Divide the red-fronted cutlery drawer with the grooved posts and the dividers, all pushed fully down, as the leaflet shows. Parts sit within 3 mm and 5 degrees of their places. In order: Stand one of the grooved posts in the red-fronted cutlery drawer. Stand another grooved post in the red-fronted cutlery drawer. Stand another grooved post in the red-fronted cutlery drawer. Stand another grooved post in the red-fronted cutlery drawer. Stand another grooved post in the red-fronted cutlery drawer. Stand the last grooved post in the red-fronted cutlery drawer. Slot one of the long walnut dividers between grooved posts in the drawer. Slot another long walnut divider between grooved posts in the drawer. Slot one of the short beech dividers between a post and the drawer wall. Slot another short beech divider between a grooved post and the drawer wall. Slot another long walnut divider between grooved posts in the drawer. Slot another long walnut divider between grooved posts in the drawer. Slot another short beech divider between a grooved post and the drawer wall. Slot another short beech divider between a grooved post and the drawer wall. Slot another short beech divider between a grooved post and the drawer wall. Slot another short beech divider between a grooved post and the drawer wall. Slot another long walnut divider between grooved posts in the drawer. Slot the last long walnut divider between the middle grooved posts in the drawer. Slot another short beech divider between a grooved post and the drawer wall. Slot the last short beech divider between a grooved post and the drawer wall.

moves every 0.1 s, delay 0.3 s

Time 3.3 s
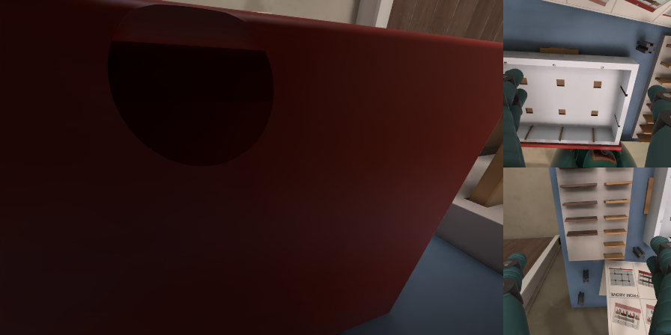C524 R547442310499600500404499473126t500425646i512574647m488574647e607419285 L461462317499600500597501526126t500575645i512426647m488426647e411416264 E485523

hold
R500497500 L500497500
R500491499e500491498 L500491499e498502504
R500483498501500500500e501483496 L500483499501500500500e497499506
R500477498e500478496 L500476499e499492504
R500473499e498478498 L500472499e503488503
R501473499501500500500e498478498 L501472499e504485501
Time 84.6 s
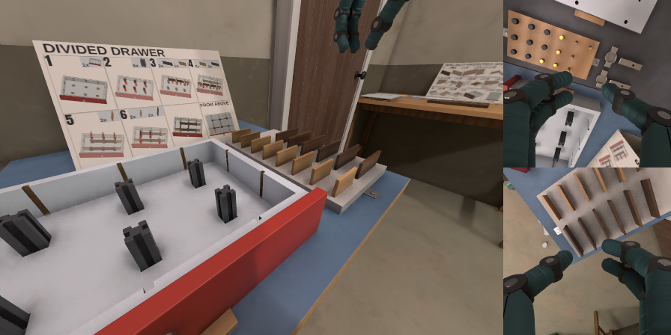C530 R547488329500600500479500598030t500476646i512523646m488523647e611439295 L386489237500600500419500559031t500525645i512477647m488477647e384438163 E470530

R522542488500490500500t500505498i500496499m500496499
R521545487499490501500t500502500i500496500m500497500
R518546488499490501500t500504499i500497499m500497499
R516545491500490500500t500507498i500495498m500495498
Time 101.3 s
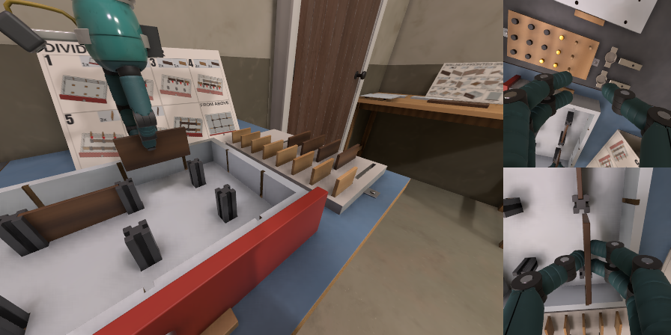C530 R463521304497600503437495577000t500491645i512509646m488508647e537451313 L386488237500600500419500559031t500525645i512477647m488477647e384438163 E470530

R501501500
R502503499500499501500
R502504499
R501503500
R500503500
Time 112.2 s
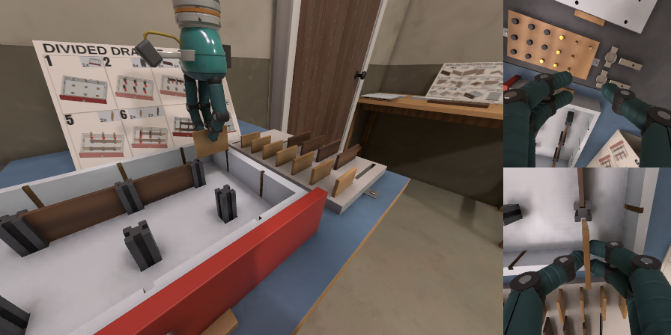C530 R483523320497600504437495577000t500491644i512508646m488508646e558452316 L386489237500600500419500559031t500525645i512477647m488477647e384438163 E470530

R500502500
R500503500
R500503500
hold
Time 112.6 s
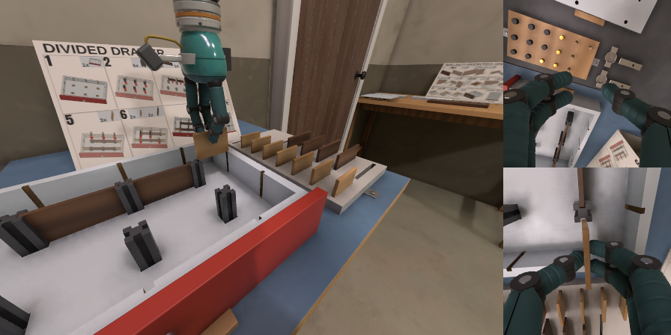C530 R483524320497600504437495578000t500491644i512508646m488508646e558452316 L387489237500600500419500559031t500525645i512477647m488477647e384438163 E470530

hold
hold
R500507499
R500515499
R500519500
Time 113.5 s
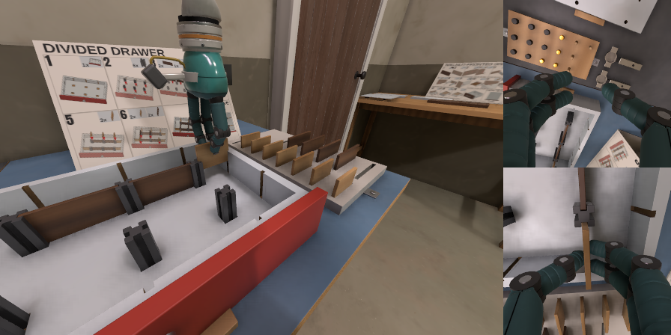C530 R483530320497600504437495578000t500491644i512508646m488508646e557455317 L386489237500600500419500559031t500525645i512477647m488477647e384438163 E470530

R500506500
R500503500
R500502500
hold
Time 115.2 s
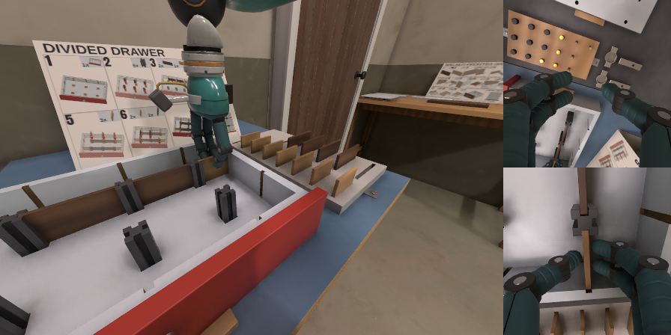C530 R483537320497600504437495578011t500486645i512514646m488514646e556459317 L387489237500600500419500559031t500525645i512477647m488477647e384438163 E470530

R513482530
R519488541499500499500i500501500m500501500
R521493545
R522496546499500499500
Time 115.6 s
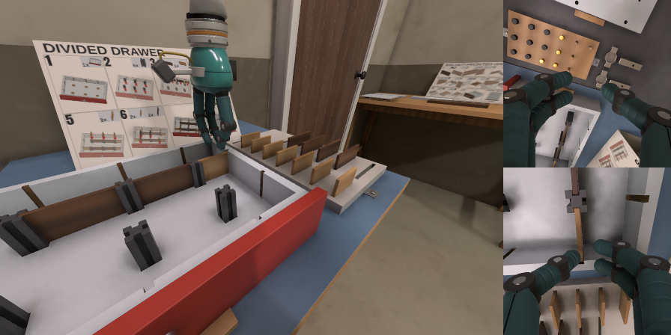C530 R485528324497600504437495577013t500484645i512515646m488515646e559454317 L386489237500600500419500559031t500525645i512477647m488477647e384438163 E470530

R521500545e504503500
R519504542499500499500e500504500
R516509534
R512514525
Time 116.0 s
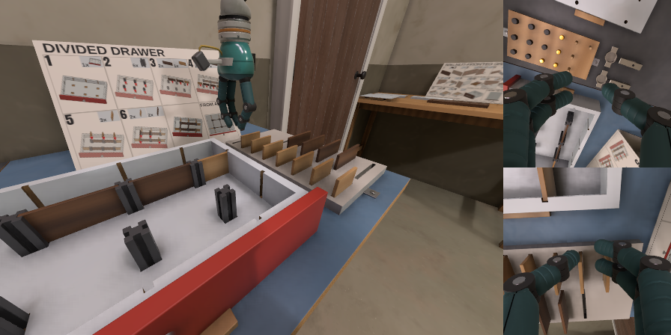C530 R495524345498600502437497578015t500484646i512516646m488516646e564454317 L386489237500600500419500559031t500525645i512477647m488477647e384438163 E470530

R506513515500500499500
R503512506
R501508502
hold
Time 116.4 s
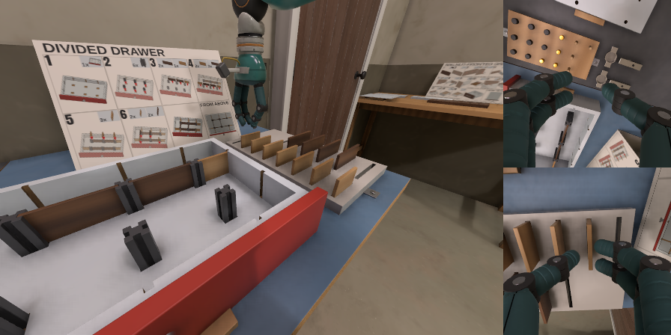C530 R502528358499600500437499578015t500483646i512516646m488516646e563458317 L386489237500600500419500559031t500525645i512477647m488477647e384438163 E470530

hold
hold
R500504500499501500500
R500509500
R500514500
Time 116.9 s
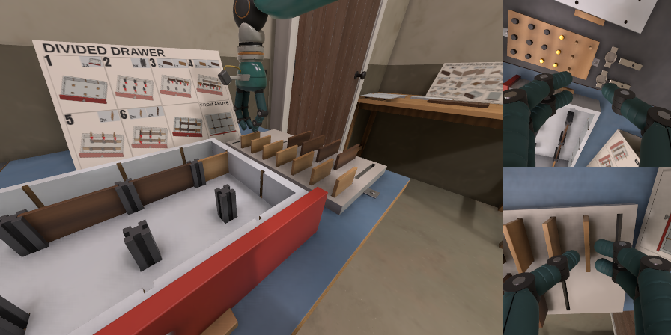C530 R502531359500600500437500578015t500483646i512516646m488516646e562460317 L386489237500600500419500559031t500525645i512477647m488477647e384438163 E470530

R500516500t500504500i500496500m500496500
R500513500t500505500m500495500
R500507500t500505500i500496500
R500503500t500505500i500495500m500495500
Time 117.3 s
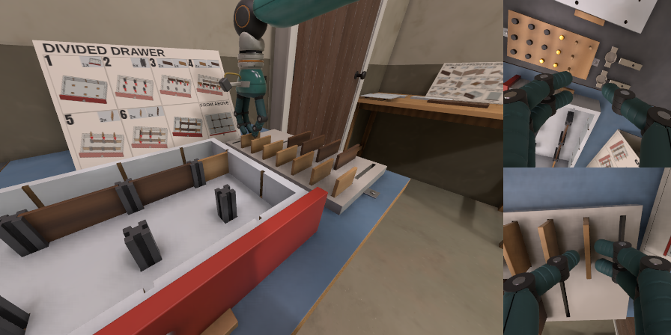C530 R502536359500600499438500578015t500484646i512516646m488516646e561462318 L386489237500600500419500559031t500525645i512477647m488477647e384438163 E470530

Rt500505500i500495500m500495500
Rt500505500i500495500m500495500
Rt500505498i500497499m500497499
R500499500t500513493i500491495m500491495
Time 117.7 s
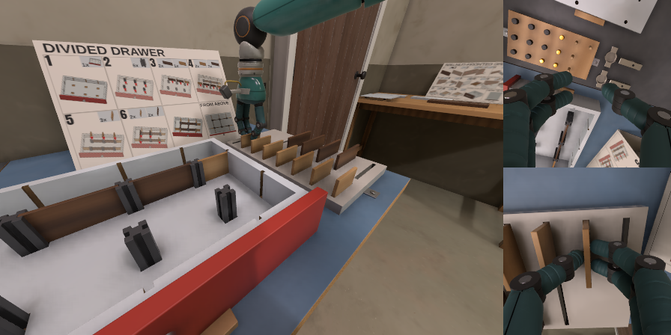C530 R502539359500600499438500578004t500489646i512511647m488511647e561464318 L387489237500600500419500559031t500525645i512477647m488477647e384438163 E470530

R500491500t500521488i500485492m500484492
R500479499t500522487i500483491m500483491
R498468495i500482492m500482492e503481498
R494463489e503477498
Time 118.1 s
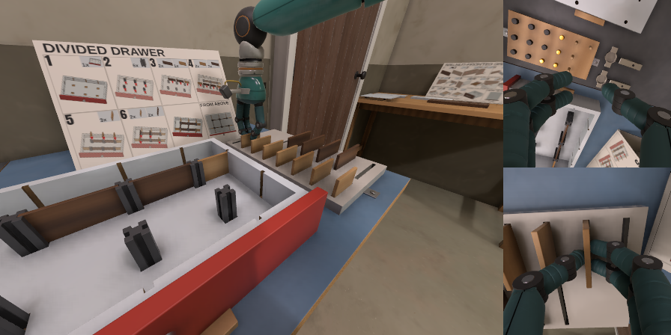C530 R502538359500600499437500578001t500491645i512509646m488509647e561464318 L386489237500600500419500559031t500525645i512477647m488477647e384438163 E470530

R488464478
R482472467500500500500m500482491
R477477461
R477486457
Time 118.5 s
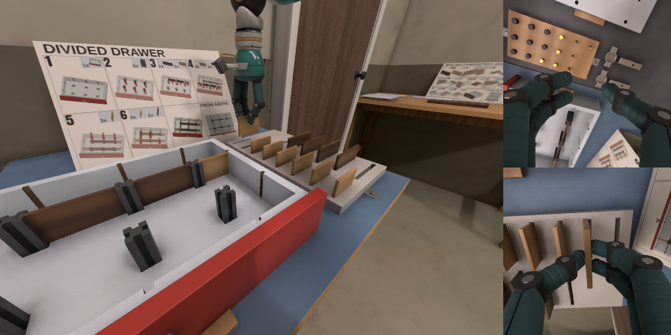C530 R501526357499600500437500578000t500492645i512509646m488509646e562457317 L387489237500600500419500559031t500525645i512477647m488477647e384438163 E470530

R476492454500500501500e491490498
R475495453
R474497453500500500500
R474500454500500500500
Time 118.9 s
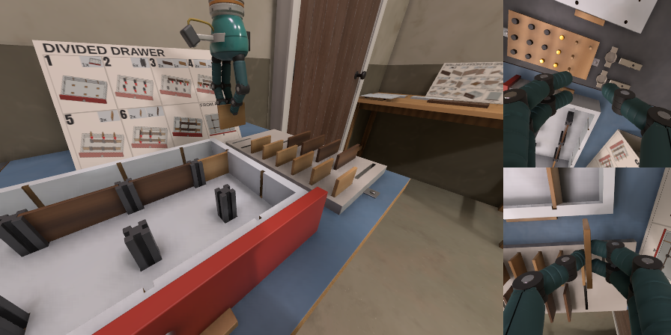C530 R492516340499600500437499578000t500492645i512509646m488509646e562451316 L386488237500600500419500559031t500525645i512477647m488477647e384438163 E470530

R475499454
R475499453500500501500e474494495
R475499453
R475499453
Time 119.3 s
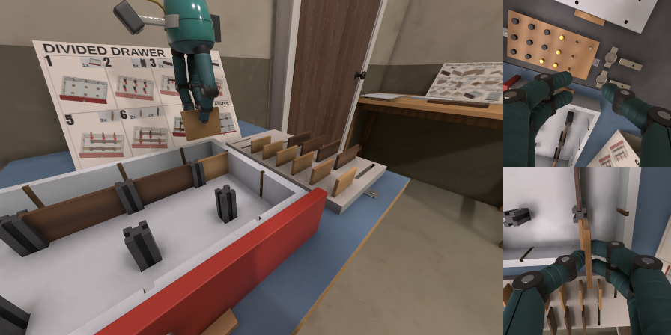C530 R479515317499600501437498578000t500492645i512509646m488509646e554448315 L386489237500600500419500559031t500525645i512477647m488477647e384438163 E470530

R475500454500500500500
R475499454
R475499453e464494486
R475499453501500501500
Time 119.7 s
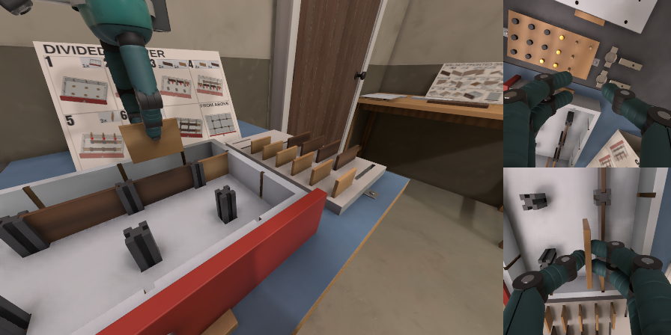C530 R468515297498600502438497578000t500492645i512509646m488509646e542446313 L387489237500600500419500559031t500525645i512477647m488477647e384439163 E470530

R475500454
R475501454
R476504455
R477506458500500501500
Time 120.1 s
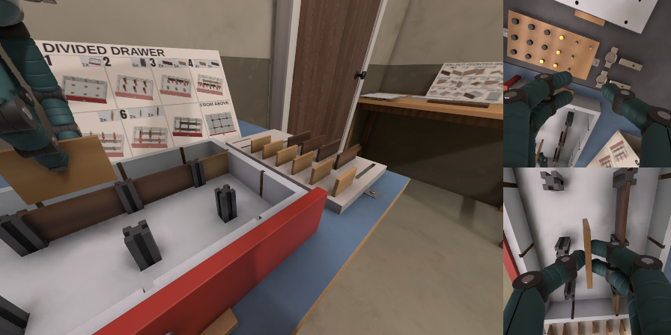C530 R456514276498600503438496578000t500492645i512509646m488509646e526444307 L386489237500600500419500559031t500525645i512477647m488477647e384438163 E470530

R481510465
R486513473e479504481
R491513484501500501500
R496511492
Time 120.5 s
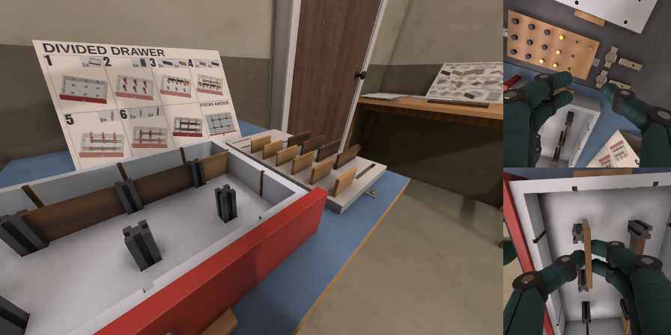C530 R447515259497600503438496578000t500492645i512509646m488509646e510445297 L386489237500600500419500559031t500525645i512477647m488477647e384438163 E470530

R499508497
hold
hold
hold
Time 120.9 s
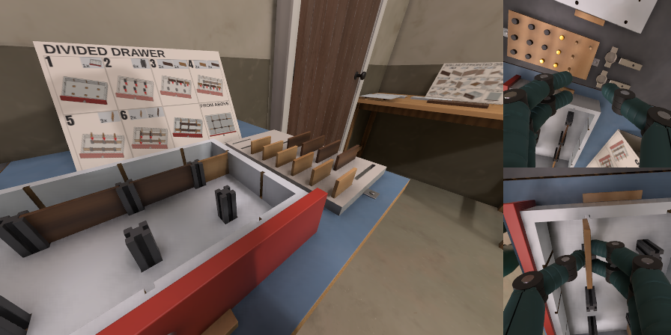C530 R443521251497600504438494578000t500492645i512509646m488509646e503447291 L387489237500600500419500559031t500525645i512477647m488477647e384439163 E470530

hold
R499501501
R498502502
R498503501
R499503501
R499503501
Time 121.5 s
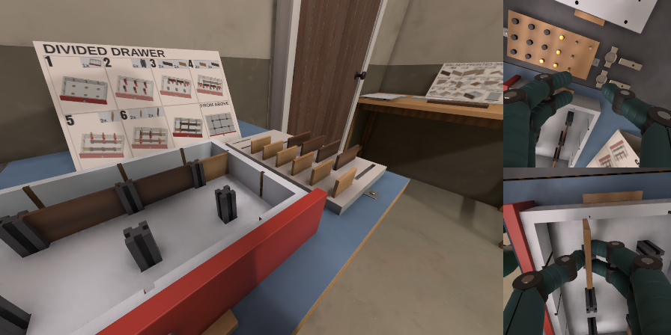C530 R442522251496600504438494578000t500492645i512509646m488509646e503448291 L387489237500600500419500559031t500525645i512477647m488477647e384439163 E470530

hold
R500502500
R500502500
R500503500
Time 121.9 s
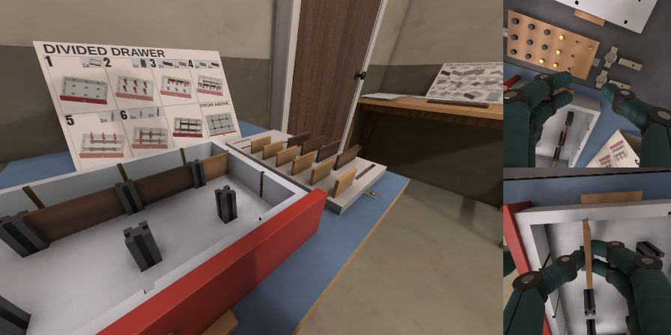C530 R442523252496600504438494578000t500492645i512509646m488509646e503449291 L387489237500600500419500559031t500525645i512477647m488477647e384439163 E470530

hold
R500502499
R500502499
R500503500
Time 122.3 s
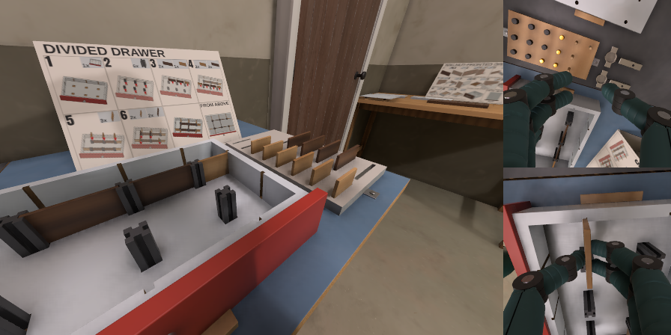C530 R442524252496600504438494578000t500492645i512509646m488509646e503449291 L386489237500600500419500559031t500525645i512477647m488477647e384439163 E470530

hold
R500501500
hold
hold
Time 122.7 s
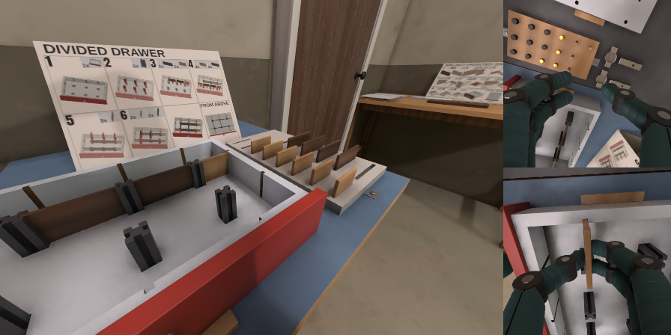C530 R442525252496600504438494578000t500492645i512509646m488509646e503450291 L386489237500600500419500559031t500525645i512477647m488477647e384439163 E470530

R500507500
R500514500
R500519500t500520489i500482491
R500519500
R500517500
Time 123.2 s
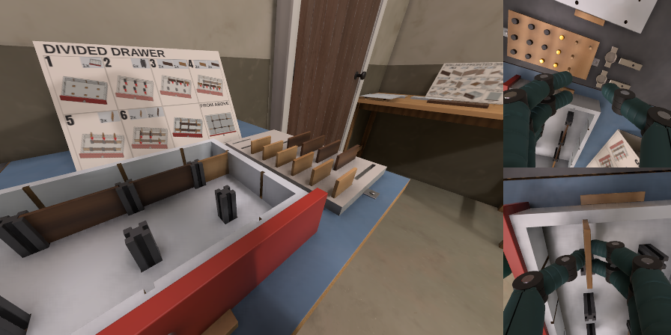C530 R442526252496600504438494578000t500492645i512509646m488509646e502451291 L387489237500600500419500559031t500525645i512477647m488477647e384439163 E470530

R500514500
R500509500
R500505500
R500503500
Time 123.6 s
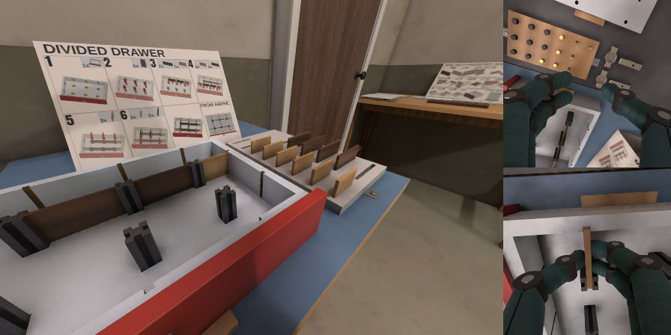C530 R442534252496600504438494578000t500492645i512509646m488509646e501456290 L387489237500600500419500559031t500525645i512477647m488477647e384439163 E470530

R500502500
R500502500
hold
hold
